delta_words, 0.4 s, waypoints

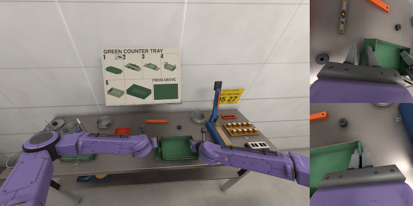R 237 604 395, -3 70 72, 100 0 4, 11. L -17 568 366, 20 79 58, 97 -26 2, 30. Base. Camera 627, 0 60 80, 100 0 0

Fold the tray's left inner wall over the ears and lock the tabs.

R down 4 away 2 tipaway 2 close 3 L right 35 up 4 away 1 tipright 10 open 7
